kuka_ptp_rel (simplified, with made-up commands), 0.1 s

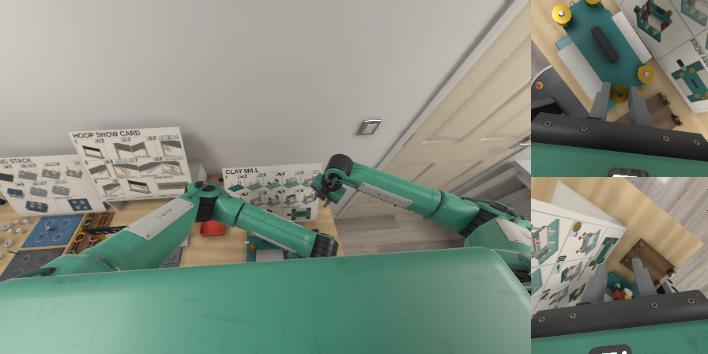R joints 38 52 -62 118 -123 90 104, 447 -251 199, 0 1 -100, -72 -70 0, 37. L joints 53 -9 -110 98 -139 110 159, 304 -104 141, 34 32 -88, 70 -71 1, 26. Torso joints 908. Base. Camera 126 -7 839, 58 -4 -82, -6 -100 0

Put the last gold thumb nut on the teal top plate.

R: PTP_REL {A1 0.00, A2 -0.02, A3 -0.01, A4 0.04, A5 -0.03, A6 0.03, A7 0.05}
L: PTP_REL {A1 -0.07, A2 -0.05, A3 -0.01, A4 -0.01, A5 0.14, A6 0.14, A7 -0.03}
L: GRIP(0.0)
